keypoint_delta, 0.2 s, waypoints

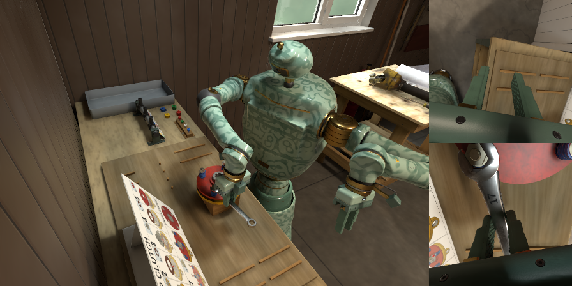R 85 673 558, -3 100 -1, 80 3 60, 18. L 405 612 427, -10 94 -33, -88 -24 -42, 32. Base. Camera 832, 3 61 79, 100 -5 0

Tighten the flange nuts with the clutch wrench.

R492500495504499506491499487 L500500500 B500500500
